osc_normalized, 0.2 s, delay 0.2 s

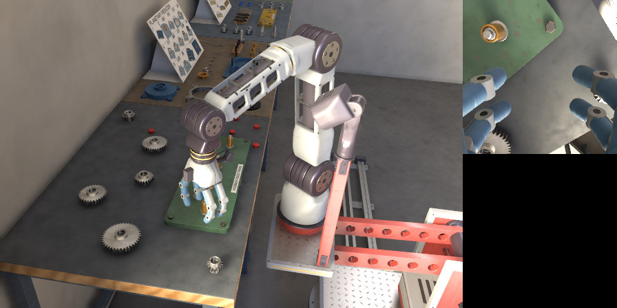R 590 334 102, 0 0 -100, -77 63 -1, 62, tips 19 -39 147, 18 39 147, -18 39 146, -18 -39 146. Base. Camera 403 1161 826, 12 -82 -55, -99 -17 3

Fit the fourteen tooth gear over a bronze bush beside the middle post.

[-0.087, 0.264, -0.029, 0.004, -0.004, -0.029, -0.01, 0.000, 0.000, 0.000, 0.000, 0.000, 0.000, 0.000, 0.000, 0.000, 0.000, 0.000, 0.000, 0.000, 0.000, 0.000]
